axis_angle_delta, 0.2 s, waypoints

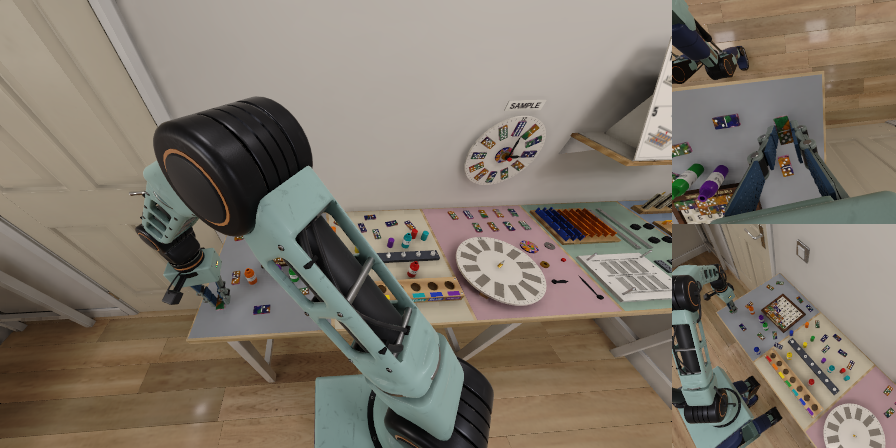R 316 444 907, 1 1 -100, -16 99 0, 23. Base. Head -3 45. Camera 1 131 1500, 71 -4 -71, -5 -100 0

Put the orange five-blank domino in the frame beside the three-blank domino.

position: 1.9 -2.4 3.5; rotation: 0.00 0.00 1.00 8.0; gripper: 2.1
base: 0.0 0.0 0.0
